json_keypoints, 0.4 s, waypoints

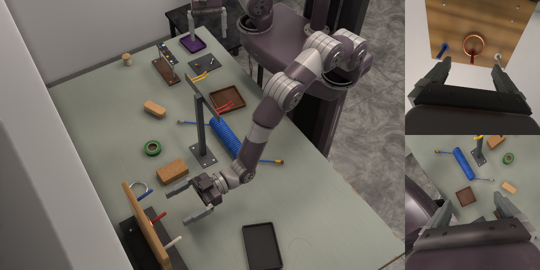R 285 -191 334, 25 32 -91, 82 -57 3, 94. L 727 152 167, 98 -20 -4, 20 98 0, 94. Base. Camera 1036 687 1289, -38 -48 -79, -74 67 -5
{"right": {"points": [255.2, -228.9, 444.1, 238.5, -158.2, 332.9, 332.0, -223.4, 335.9]}, "left": {"points": [609.8, 175.2, 171.8, 738.5, 207.6, 167.4, 716.2, 95.8, 167.5]}, "base": [0.0, 0.0, 0.000]}

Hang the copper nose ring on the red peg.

{"right": {"points": [255.0, -228.7, 444.2, 238.7, -158.0, 332.9, 332.1, -223.3, 336.2]}, "left": {"points": [559.6, 185.5, 179.6, 688.4, 217.6, 175.9, 665.8, 105.8, 175.9]}, "base": [0.2, 0.0, -0.001]}
